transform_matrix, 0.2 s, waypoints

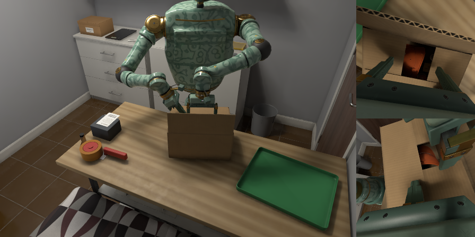R 425 -88 180, 3 56 -83, 100 -6 -1, 0. L 500 -3 193, 18 -1 -98, -5 -100 0, 110. Base. Camera 1467 -72 919, -80 -3 -60, -2 100 -2
right matrix: 0.053 0.998 0.028 0.425 0.827 -0.059 0.559 -0.088 0.560 -0.006 -0.829 0.180; gripper: 0.000
left matrix: 0.983 -0.050 0.176 0.500 -0.050 -0.999 -0.006 -0.003 0.176 -0.002 -0.984 0.193; gripper: 0.110
base: 0.000 0.000 0.000

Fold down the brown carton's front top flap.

right matrix: 0.052 0.998 0.031 0.425 0.829 -0.061 0.556 -0.090 0.557 -0.003 -0.830 0.176
left matrix: 0.975 -0.117 0.191 0.500 -0.114 -0.993 -0.027 0.001 0.193 0.004 -0.981 0.243; gripper: 0.093
